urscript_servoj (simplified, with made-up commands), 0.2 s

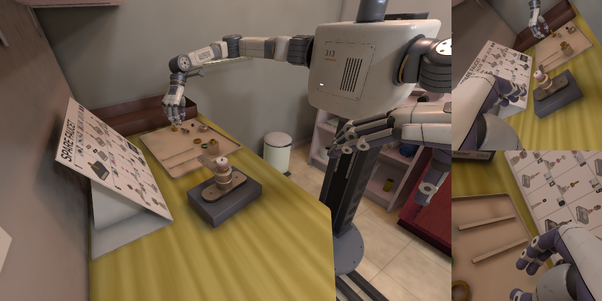R joints 96 73 -102 93 108 -52 -29, 559 -382 969, -2 -1 -100, 75 66 -2, 24, tips 15 27 124, 24 64 125, 6 66 125, -10 40 66, -21 39 59. L joints 58 74 -36 99 128 -78 -51, 480 310 1118, 8 -30 -95, -24 92 -31, 96, tips 15 12 123, 21 -106 124, 4 -106 125, -13 -107 122, -28 -104 102. Torso joints 688. Base. Camera 781 407 1314, -40 -74 -54, -86 51 -6
right: servoj([1.6792, 1.2780, -1.7730, 1.6148, 1.8887, -0.9065, -0.5014])
right: rq_move(192)
right: set_thumb([0.015, 0.027, 0.124])
right: set_index([0.024, 0.064, 0.125])
right: set_middle([0.006, 0.066, 0.125])
right: set_ring([-0.010, 0.040, 0.066])
right: set_little([-0.021, 0.039, 0.059])
left: servoj([1.0082, 1.2874, -0.6350, 1.7209, 2.2344, -1.3666, -0.8856])
left: rq_move(0)
left: set_thumb([0.015, 0.012, 0.123])
left: set_index([0.021, -0.106, 0.124])
left: set_middle([0.004, -0.106, 0.125])
left: set_ring([-0.013, -0.107, 0.122])
left: set_little([-0.028, -0.104, 0.102])
set_torso([0.688])
set_base([0.000, 0.000, 0.0000])

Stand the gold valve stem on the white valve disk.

right: servoj([1.6524, 1.3356, -1.7755, 1.5000, 1.9619, -0.9078, -0.6257])
right: rq_move(205)
right: set_thumb([0.015, 0.031, 0.123])
right: set_index([0.024, 0.062, 0.125])
right: set_middle([0.006, 0.063, 0.124])
right: set_ring([-0.009, 0.040, 0.066])
right: set_little([-0.021, 0.038, 0.059])
left: servoj([1.0025, 1.2887, -0.6367, 1.7221, 2.2339, -1.3625, -0.8903])
set_torso([0.691])
